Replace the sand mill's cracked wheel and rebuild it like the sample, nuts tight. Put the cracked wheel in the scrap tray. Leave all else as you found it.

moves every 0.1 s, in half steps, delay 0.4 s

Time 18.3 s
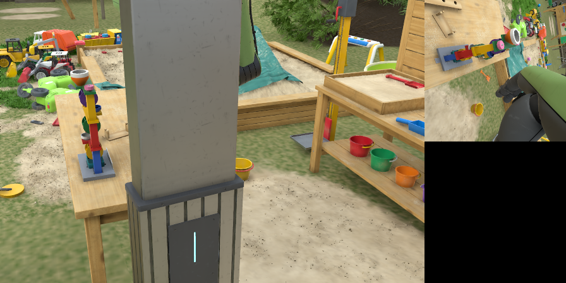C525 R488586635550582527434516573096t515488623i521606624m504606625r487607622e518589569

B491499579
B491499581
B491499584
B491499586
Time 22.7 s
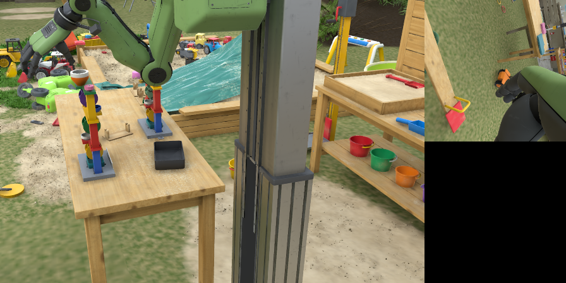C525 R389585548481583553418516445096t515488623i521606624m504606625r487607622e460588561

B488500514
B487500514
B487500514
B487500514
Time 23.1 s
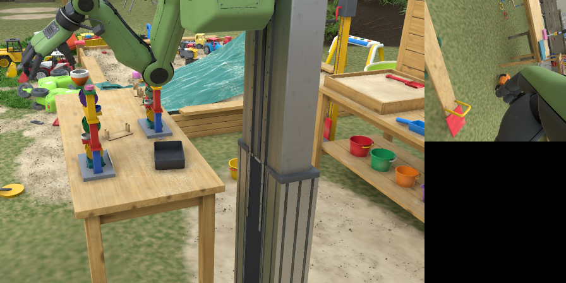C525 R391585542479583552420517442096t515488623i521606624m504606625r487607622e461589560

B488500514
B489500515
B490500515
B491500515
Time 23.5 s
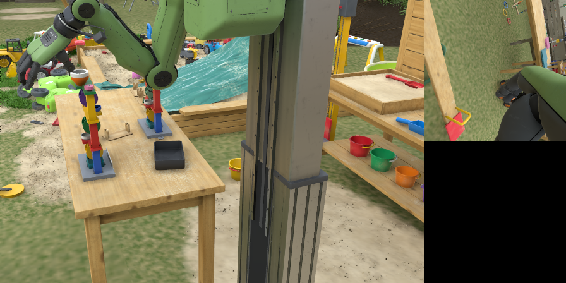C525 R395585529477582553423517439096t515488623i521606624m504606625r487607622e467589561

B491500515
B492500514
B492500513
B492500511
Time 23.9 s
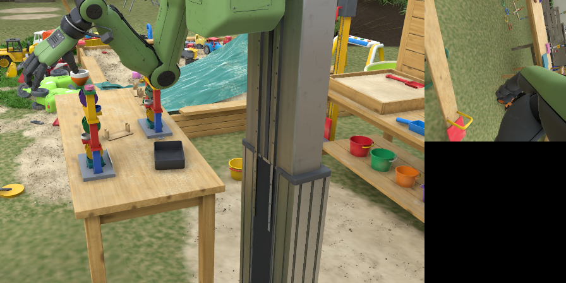C525 R397587529475583551425517436096t515488623i521606624m504606625r487607622e470589562

B493500510
B494500509
B495500508
B495500507
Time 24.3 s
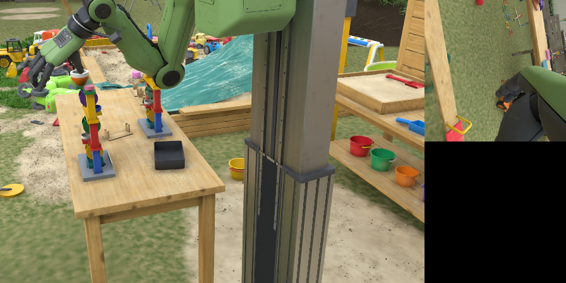C525 R401586525473582550428517433096t515488623i521606624m504606625r487607622e472589562

B497500506
B498500504
B499500503
hold
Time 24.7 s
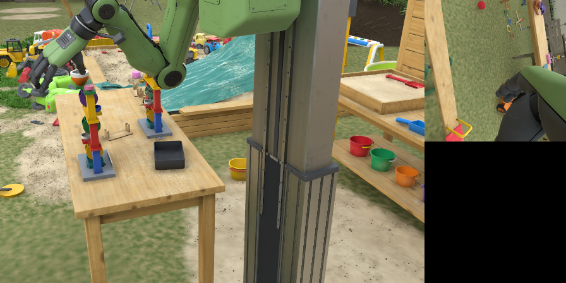C525 R404586523471582549429517431096t515488623i521606624m504606625r487607622e473589562

hold
R500500512
hold
hold
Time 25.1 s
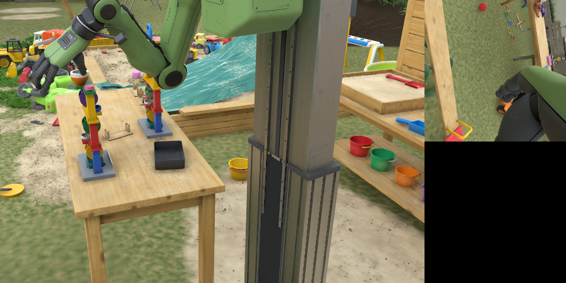C525 R404586522471582549430517430096t515488623i521606624m504606625r487607622e473589561

hold
R502498509
hold
hold
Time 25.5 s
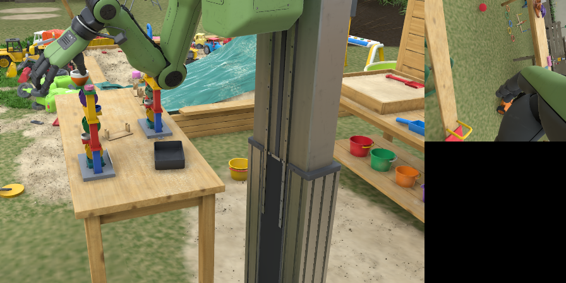C525 R404586522471582549430517430096t515488623i521606624m504606625r487607622e473589561

R500500510500500500500
hold
hold
hold
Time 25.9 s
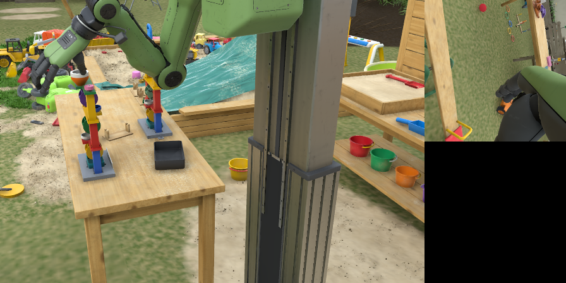C525 R404585521471582549430517430096t515488623i521606624m504606625r487607622e473589561

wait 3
R502498509
hold
R500500508500500500500
R500502510
hold
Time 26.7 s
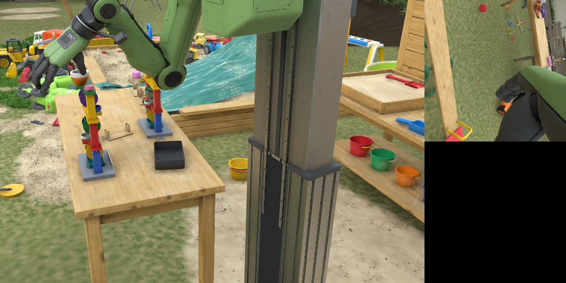C525 R404585521471582549430517430096t515488623i521606624m504606625r487607622e472589560

hold
B495500508
B487500521
B481500530
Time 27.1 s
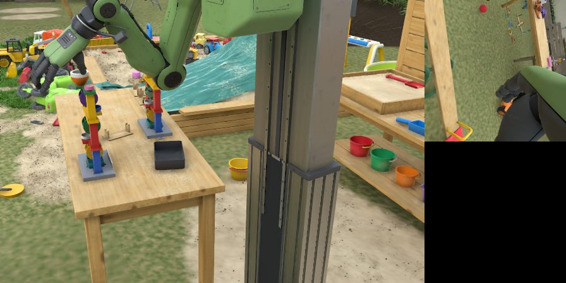C525 R405585521471583548431517430096t515488623i521606624m504606625r487607622e472589560

B484500525
hold
B496500509
R478508496 B498500509
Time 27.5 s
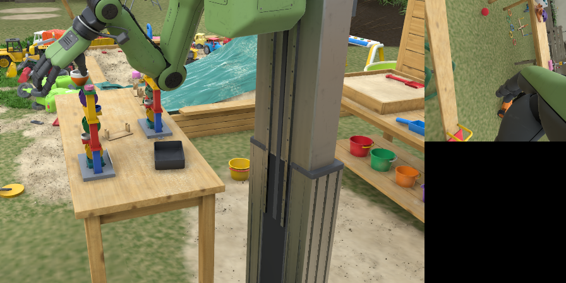C525 R407585519470583548433517428096t515488623i521606624m504606625r487607622e473589559

B498500511
B496500513
B495500514
B493500514
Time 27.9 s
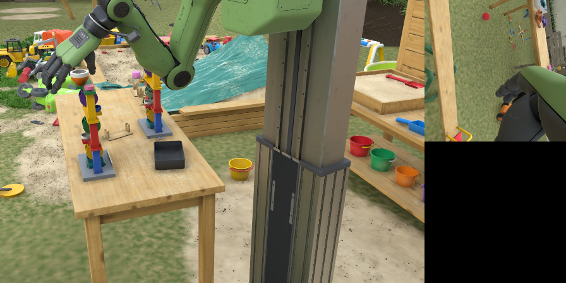C525 R410585518468583547435517426096t515488623i521606624m504606625r487607622e473589557

B493500515
B492499517
B493499518
B493499517
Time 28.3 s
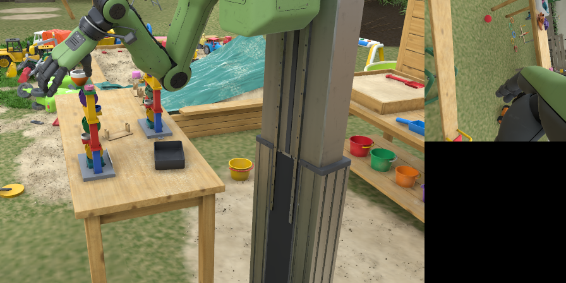C525 R411585516467583546436517425096t515488623i521606624m504606625r487607622e473589556

B493499515
B492499515
B492499514
B492499515
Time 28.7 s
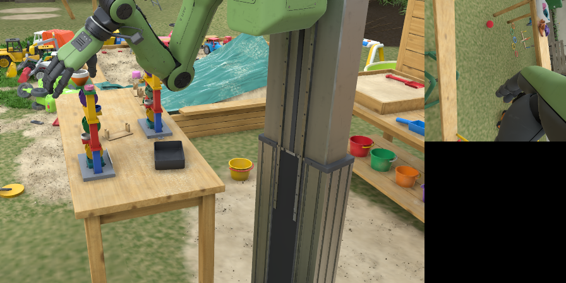C525 R414585513465583545439517422096t515488623i521606624m504606625r487607622e474589556

B491499516
B491499517
B491500517
B489500520
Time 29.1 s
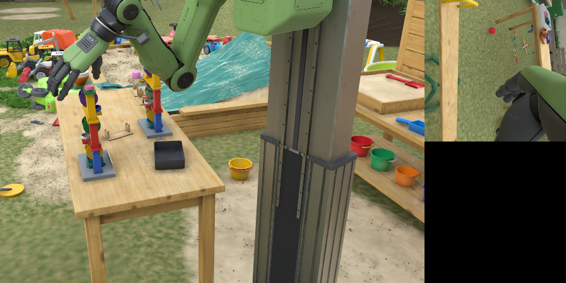C525 R418585509463583543444517419096t515488623i521606624m504606625r487607622e476589555

B487500520
B487500517
B488500514
B489500515
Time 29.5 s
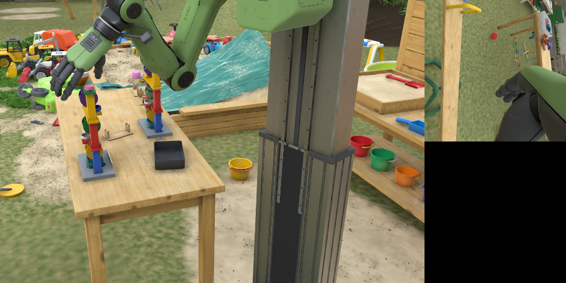C525 R417586510462584540448516416096t515488623i521606624m504606625r487607622e476589553

B489500516
B490500515
B490500515
B490500513
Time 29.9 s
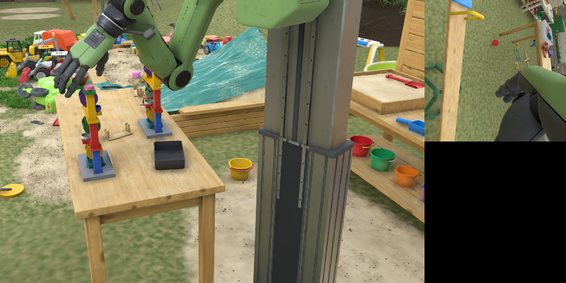C525 R423583507459583538453516413096t515488623i521606624m504606625r487607622e477588551

B491500512
B493500511
B494500511
B494500510
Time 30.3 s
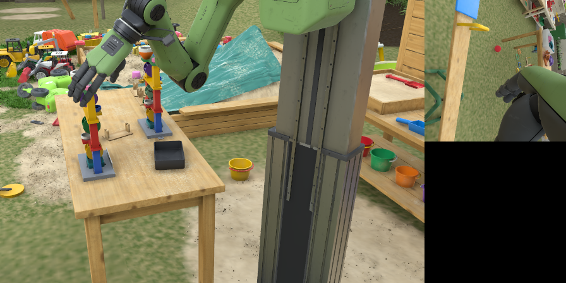C525 R431585499457582537456517412096t515488623i521606624m504606625r487607622e480589552

B495500508
B496500506
B498500504
B498500503
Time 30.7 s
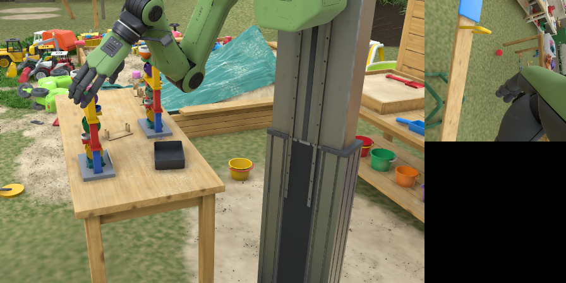C525 R433585497456582536459517411096t515488623i521606624m504606625r487607622e482589551

hold
hold
hold
hold
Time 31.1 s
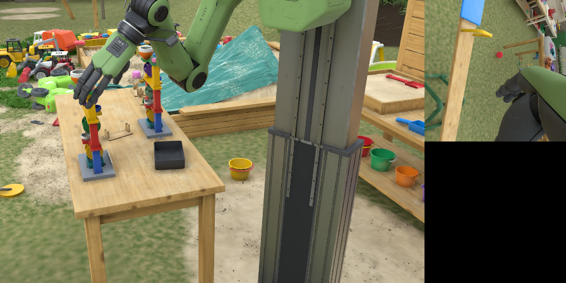C525 R433585498456583535460516410096t515488623i521606624m504606625r487607622e482589551

hold
hold
hold
hold
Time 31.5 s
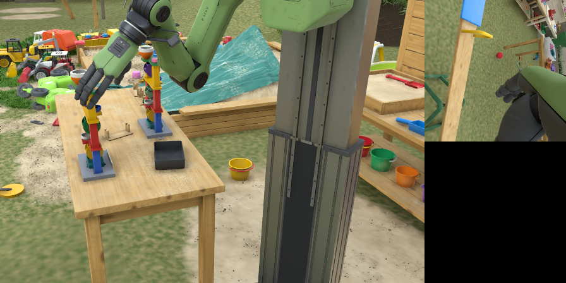C525 R434585497456583535460517410096t515488623i521606624m504606625r487607622e482589551

hold
hold
hold
hold
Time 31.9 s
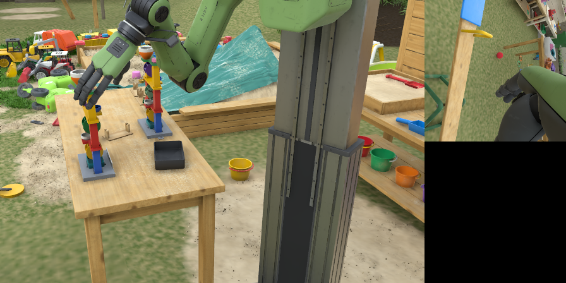C525 R434585497456583535460517410096t515488623i521606624m504606625r487607622e482589551

hold
hold
hold
hold
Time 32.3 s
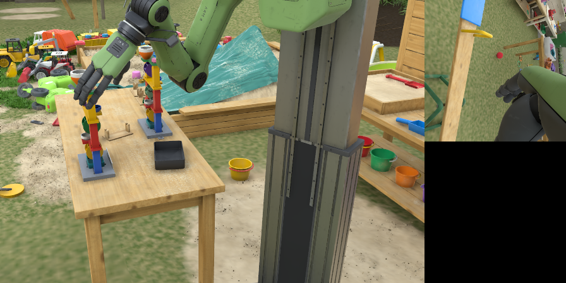C525 R434585497456583535460517410096t515488623i521606624m504606625r487607622e482589551

hold
hold
hold
hold
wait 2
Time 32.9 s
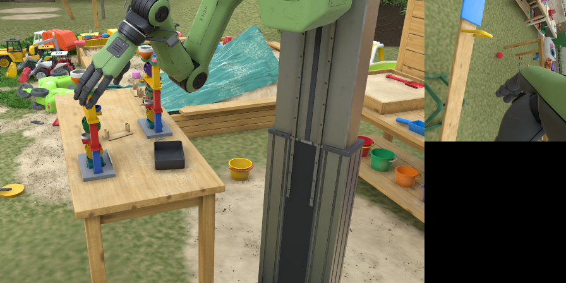C525 R434585497456583535460517410096t515488623i521606624m504606625r487607622e482589551

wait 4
B505500508
B513500522
B520501534
B519501532
B511500519
B497500514
B486500525
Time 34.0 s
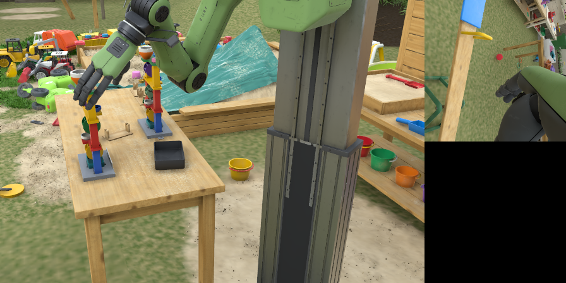C525 R434585494455583534462516409096t515488623i521606624m504606625r487607622e480589548

R512492519 B479499538
B480499537
B487500522
B495500510
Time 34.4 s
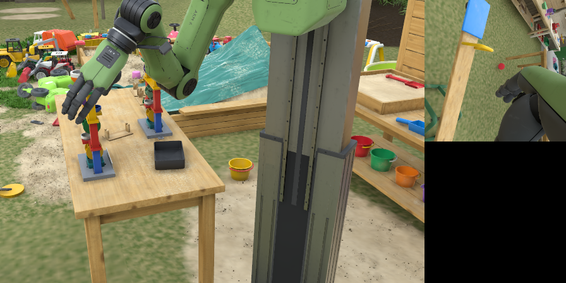C525 R434586478453583531469518406096t515488623i521606624m504606625r487607622e477589539

B499500506
B498500505
B497500505
B496500506
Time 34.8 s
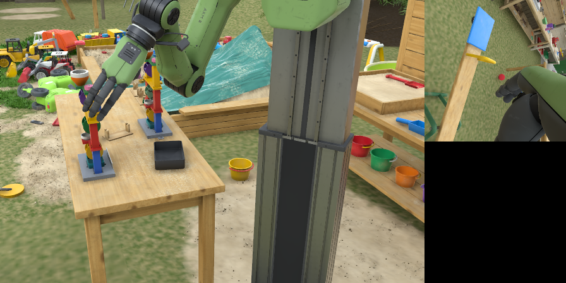C525 R440585478451583526477516404096t515488623i521606624m504606625r487607622e480589538

B496500507
B495500509
B495500511
B494500512
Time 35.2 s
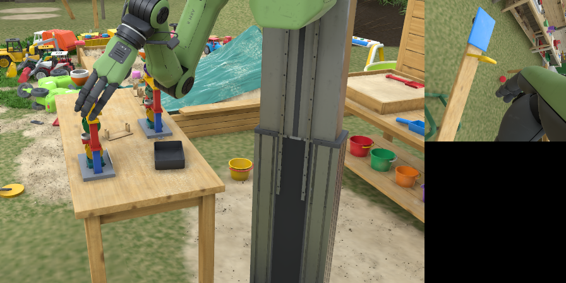C525 R438584480451583525479516404096t515488623i521606624m504606625r487607622e479589537

B494500512
B493500513
B492500515
B492500517
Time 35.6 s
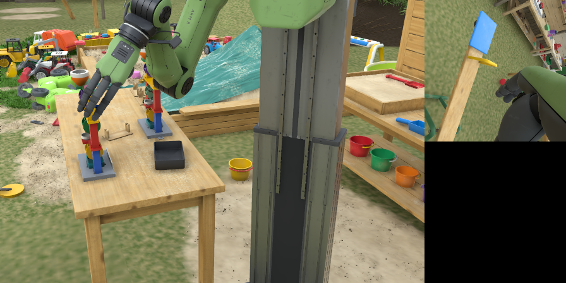C525 R440584479450583523482516403096t515488623i521606624m504606625r487607622e480589537

B491500517
B491500518
B490500518
B490500518
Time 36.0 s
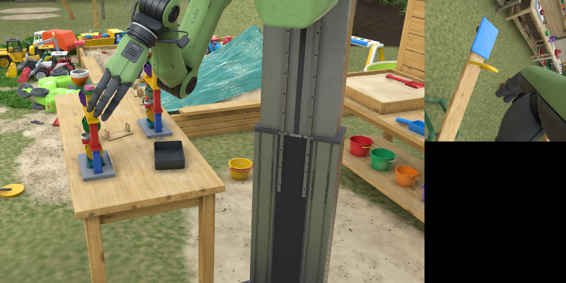C525 R444584476449583522486516402096t515488623i521606624m504606625r487607622e482589537

B490500517
B490500518
B490500518
B488500521
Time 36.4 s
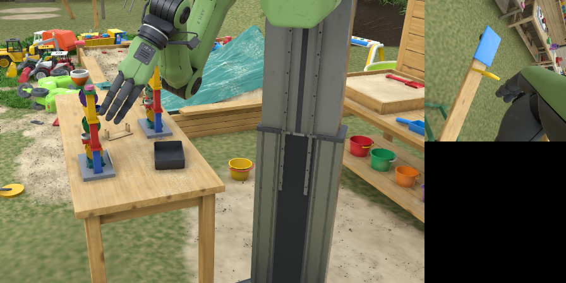C525 R454584472447582519491517402096t515488623i521606624m504606625r487607622e484589536

B488500522
B490500519
B492500516
B492500514
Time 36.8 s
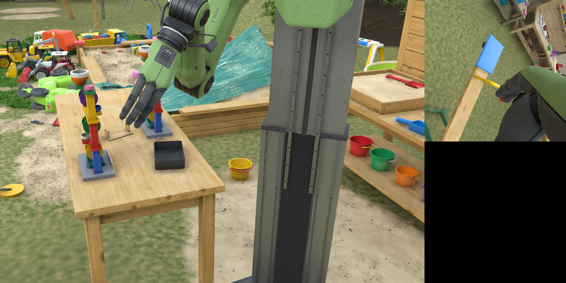C525 R458585471447583516495516401096t515488623i521606624m504606625r487607622e486589536

B493500513
B493500513
B494500512
R555520460 B494500511
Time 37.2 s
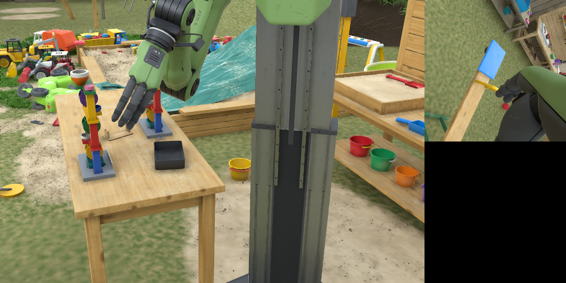C525 R457585470447584513501517401096t515488623i521606624m504606625r487607622e487589535

B495500510
B496500508
B496500507
B497500505
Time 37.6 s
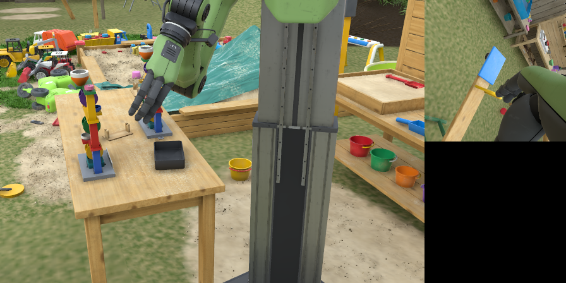C525 R464583471445583511505516401096t515488623i521606624m504606625r487607622e488588535

B497500504
hold
hold
hold
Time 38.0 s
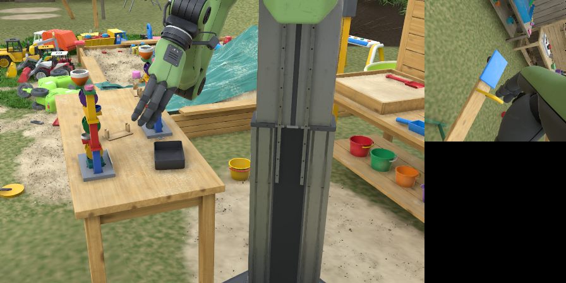C525 R464584469446583510507516402096t515488623i521606624m504606625r487607622e489588535

hold
hold
hold
hold
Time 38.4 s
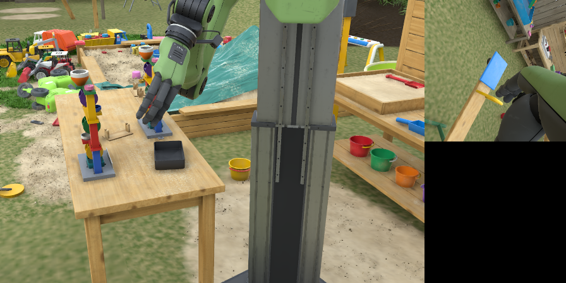C525 R466583469445583509508516402096t515488623i521606624m504606625r487607622e489588535

hold
R564512474
hold
hold
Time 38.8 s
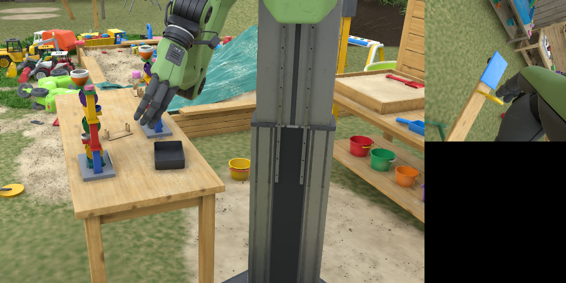C525 R465584469445583509508516402096t515488623i521606624m504606625r487607622e489588535

hold
hold
hold
hold
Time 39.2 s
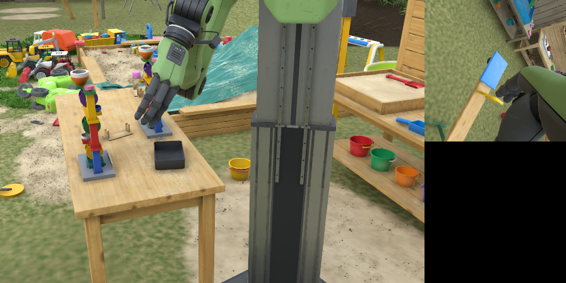C525 R465584469445583509508516402096t515488623i521606624m504606625r487607622e489588535

hold
hold
hold
hold
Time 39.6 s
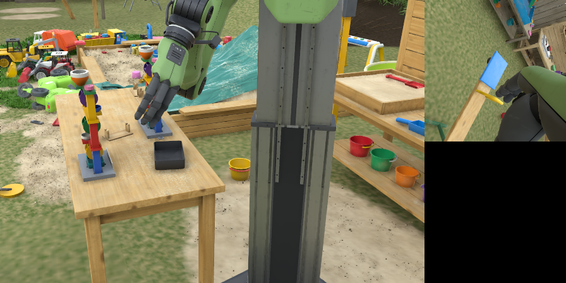C525 R465584469445583510508516402096t515488623i521606624m504606625r487607622e489588535

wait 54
B501500501
B505500508
B512500522
B520501538
B528501552
R564516466 B534502562
